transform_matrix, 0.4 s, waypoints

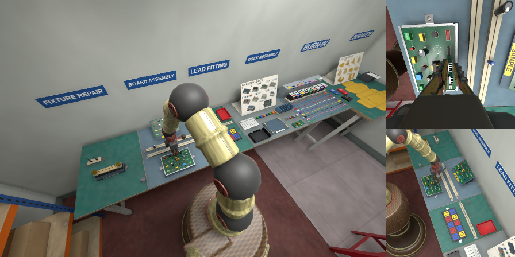R 515 84 862, 0 -1 -100, 100 -6 0, 16. Base. Camera 45 160 1745, 55 -27 -79, -43 -90 0
matrix: 0.056 0.998 -0.002 0.515 0.998 -0.056 -0.006 0.084 -0.007 -0.002 -1.000 0.862; gripper: 0.016
base: 0.000 0.000 0.000

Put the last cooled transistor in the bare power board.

matrix: 0.060 0.998 -0.005 0.515 0.998 -0.060 -0.006 0.084 -0.006 -0.004 -1.000 0.870
base: 0.000 -0.001 0.000
